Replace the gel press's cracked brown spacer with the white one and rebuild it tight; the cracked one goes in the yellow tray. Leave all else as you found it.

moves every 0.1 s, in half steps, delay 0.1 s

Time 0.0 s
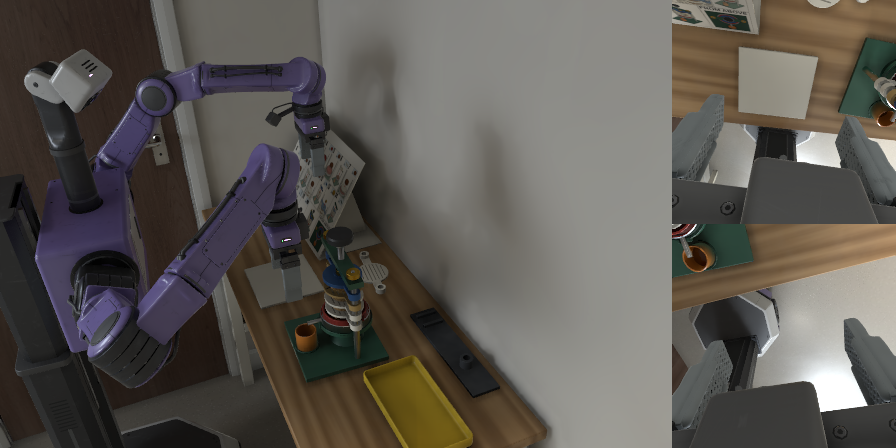C532 R470663469500600500530500405094e420645413 L478663584500600500530500405094e394614590

hold
R500496500 L500496500
R500484500e500486500 L500486500e500486500
R500470500e500470500 L500470500e500470500
R500452500e500454500 L500452500e500454500
R498440500e498442502 L498440500e500448500
R498438500e498440502 L498438500e500448500
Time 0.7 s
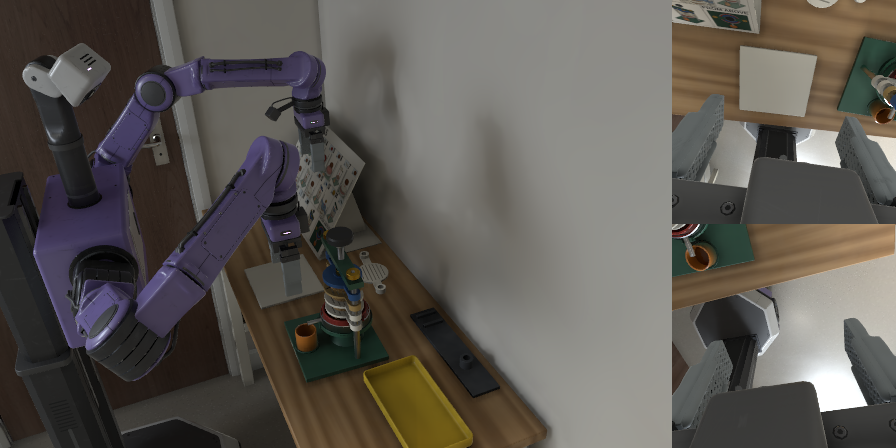C532 R470660469500600500530500405094e420641413 L478660584500600500530500405094e394610590

R498442500e498444502 L500442500e500448500
R500444500e500446502 L500444500e500448500
R500446500e500446500 L500446500e500448500
R500448500e500448500 L500448500e500448500
R500448500e500448500 L500448500e500448500
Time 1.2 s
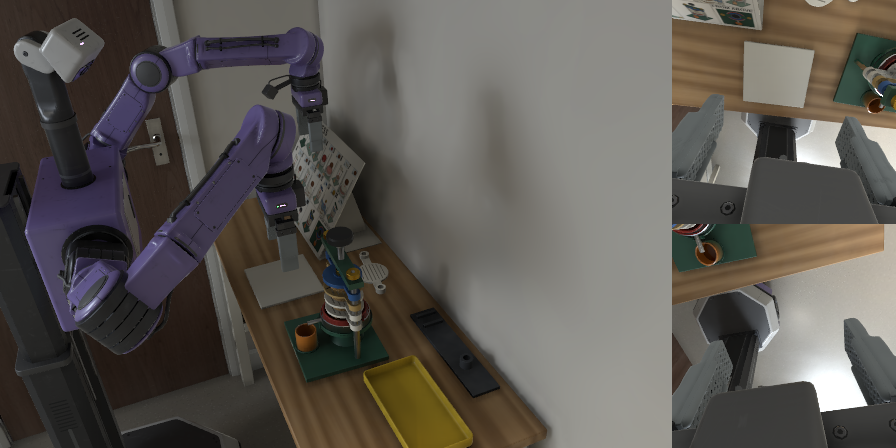C532 R470646469500600500530500405094e419628413 L478646584500600500530500405094e394599590

R500448502e500448500 L500448500e500448500
R500448502e500448500 L500448500e500448500
R500450500e500450500 L500450500e500448500
R500456500e500454498 L500456500e498448500
R498468500e502464496 L500468500e498452500
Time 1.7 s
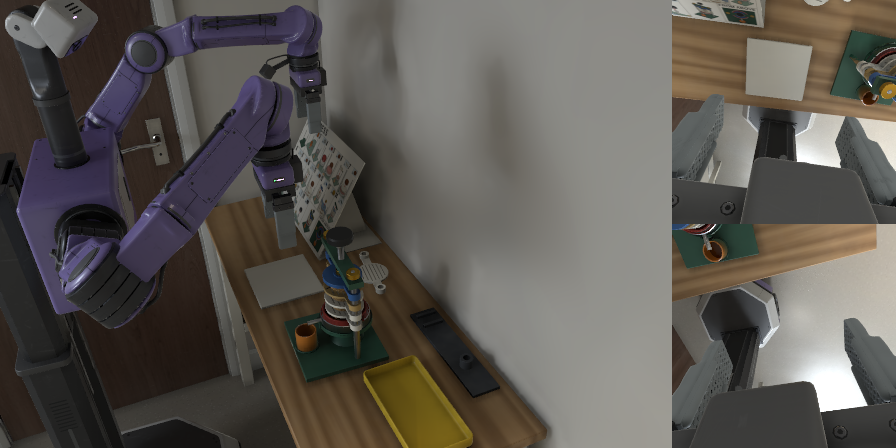C532 R470635469500600500530500405094e420617413 L478635584500600500530500405094e394588590

hold
hold
L500498502
R502498500
hold
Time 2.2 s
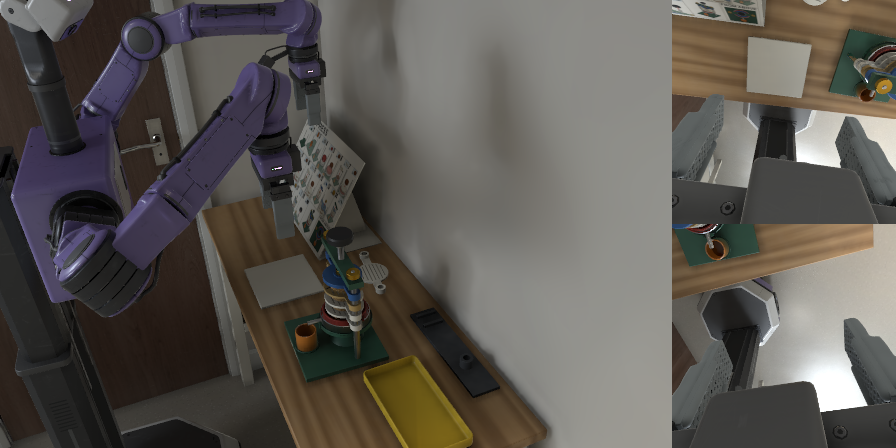C532 R469631469500600500530500405094e420613413 L478631584500600500530500405094e394582590

hold
hold
R498502502500502500500
R499510510500508504500
R501526524499518508500e501480510
R504542536497528512500e502464518
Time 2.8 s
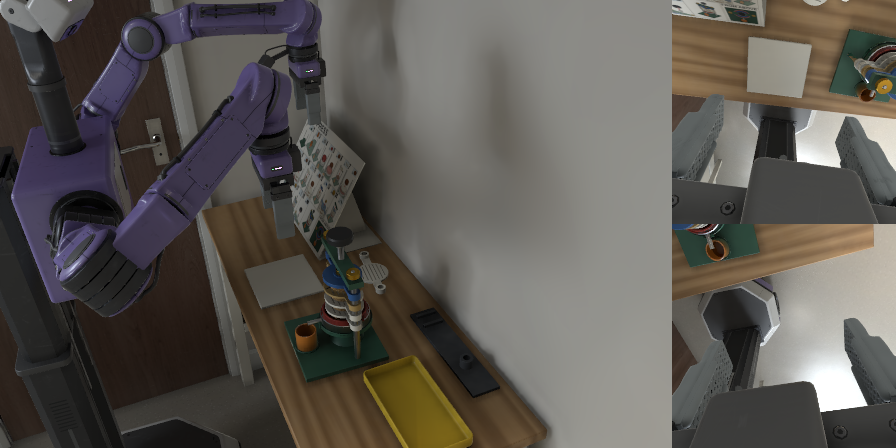C532 R470631469500600500530500405094e420613413 L478631584500600500530500405094e394582590

R511558543497540512500e499452524
R521570540499550508500e495448527
R532578531498554502500e491446527
R540578515499554494500e487446528
R546572499499550490500e485452524
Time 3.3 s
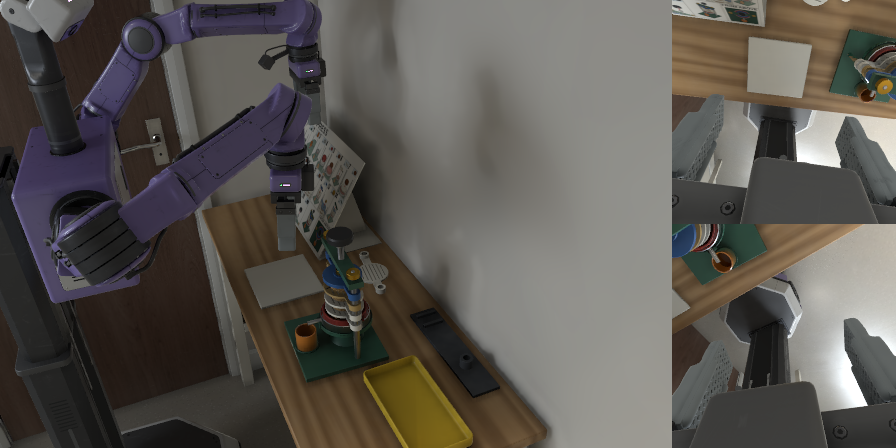C532 R472644478492600499500499400094e420603418 L478631584500600500530500405094e394582590

R545558487500542486500e482460520
R534540484499532488500e485472514
R521522488e489484507
R509508495500508496500
hold
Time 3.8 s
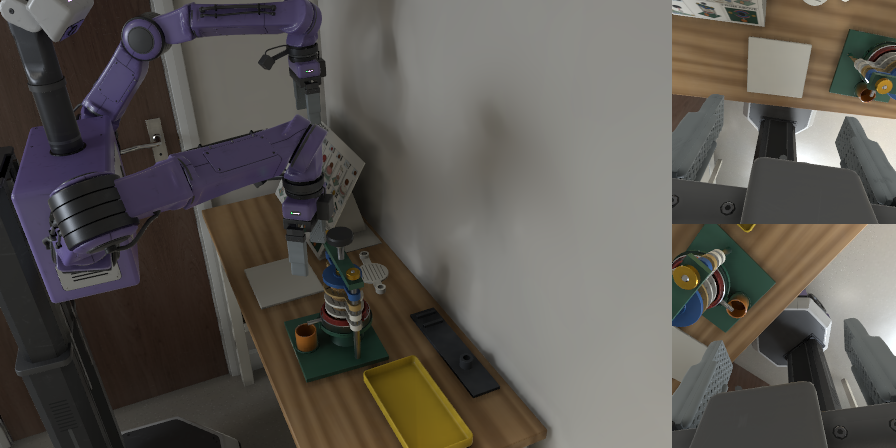C532 R480655476499600500472499404094e417595422 L478631584500600500530500405094e394582590

hold
hold
B501500500
B510500504
R500500500 B525500510
R506502503500500500500 B538501515
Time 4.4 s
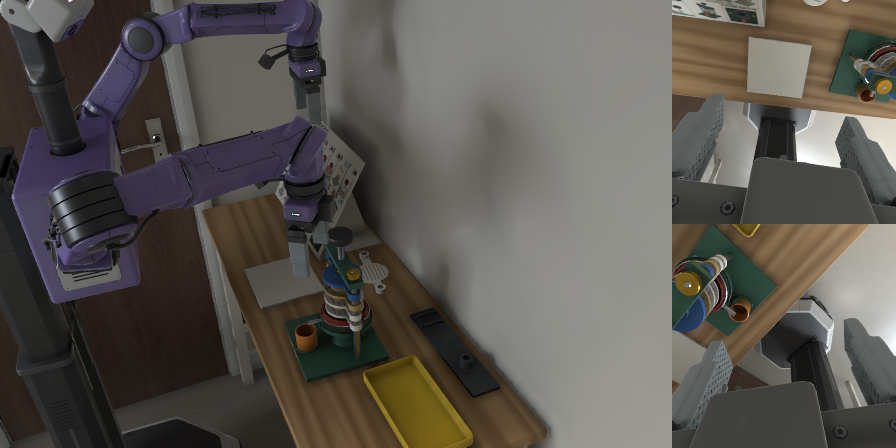C532 R482655477500600500471500404094e419595423 L478630585500600500531500405094e395582591

B543501517
B539501515
B526500509
R488494495
hold
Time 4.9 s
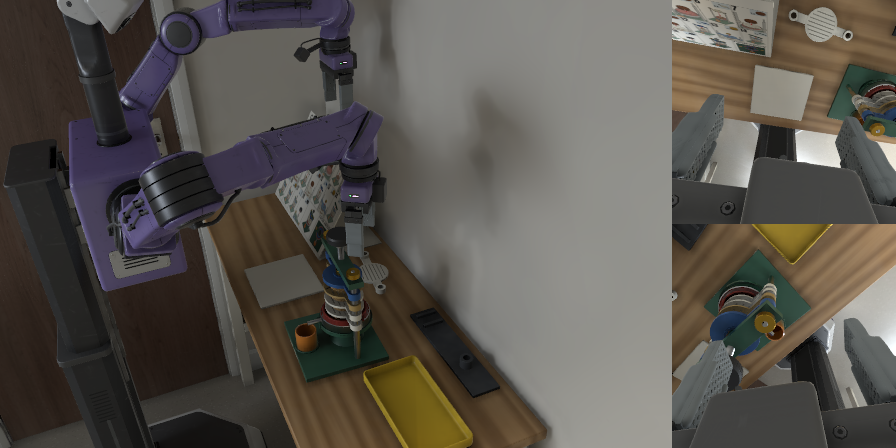C532 R505656491499600499476499403094e442595433 L496632599499600499536500407094e410582599

hold
hold
hold
hold
hold
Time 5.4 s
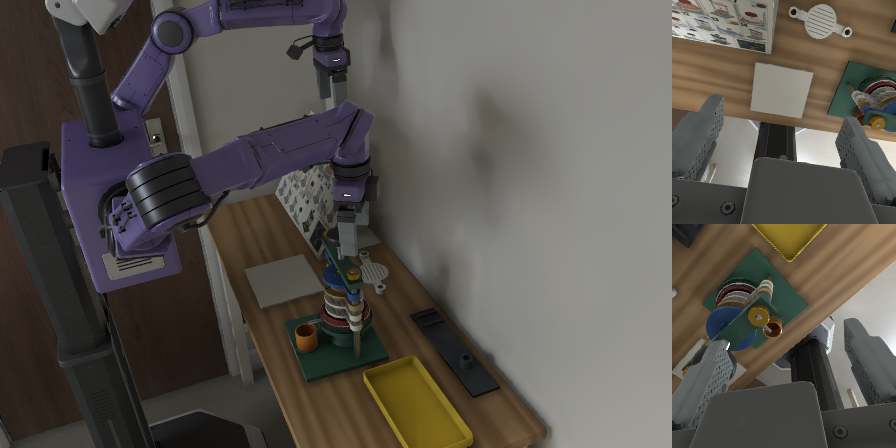C532 R502655490500600500476500403094e441595433 L492630597500600500536500407094e410582599

hold
hold
hold
hold
hold
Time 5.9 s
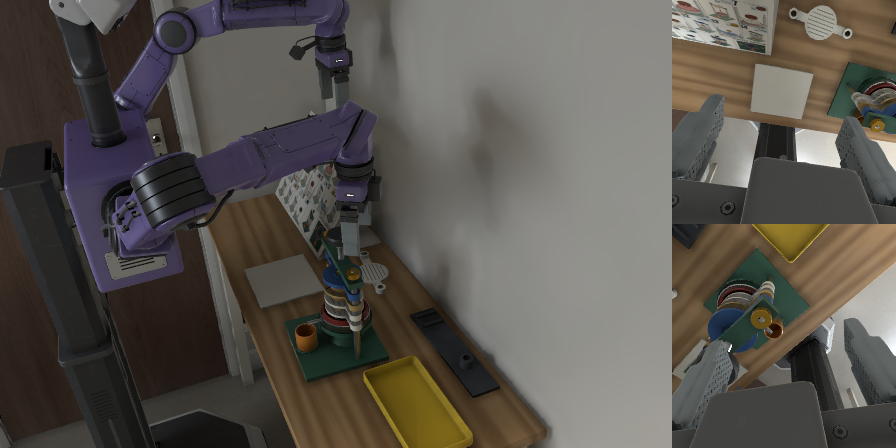C532 R502655490500600500476500403094e442595433 L493630598500600500536500407094e410582599

R500502502500500500460 L500504494500514500460
R496500500500500500460e506510496 L495506482500530500460
R496502502500500500460e510516493 L492514466500560500460
R496504504500500500475e509518491 L493524454500588500484
R498508508e510516493 L495532444500610500500
